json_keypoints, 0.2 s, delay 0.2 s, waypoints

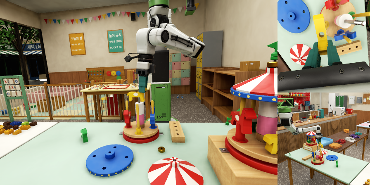R 815 -77 263, -1 -12 -99, -99 13 0, 21. Base. Camera 1475 7 382, -97 -15 -20, -15 99 -5
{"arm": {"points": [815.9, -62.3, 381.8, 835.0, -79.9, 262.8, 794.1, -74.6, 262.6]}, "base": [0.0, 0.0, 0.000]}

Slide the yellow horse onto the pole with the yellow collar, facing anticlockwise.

{"arm": {"points": [800.9, -63.7, 349.6, 810.4, -78.4, 230.5, 790.4, -78.3, 230.5]}, "base": [-0.1, 0.0, -0.001]}
